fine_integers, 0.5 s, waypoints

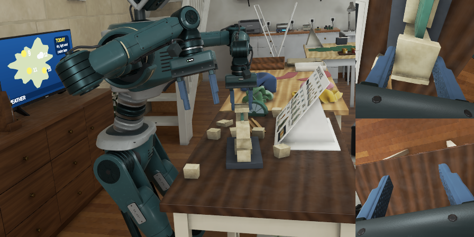R 304 -364 289, 19 -19 -96, -98 -1 -19, 66. L 346 123 156, 0 0 -100, -99 -13 0, 51. Base. Camera 522 -1350 522, -27 93 -26, 96 26 -7
30360,-36406,28921,21929,-22083,4187,6560,34620,12284,15646,23640,-20672,-56,5129,0,0,0

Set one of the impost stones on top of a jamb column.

30334,-36425,28895,21927,-22084,4186,6560,34614,12266,15637,23645,-20679,-67,7429,1,3,0
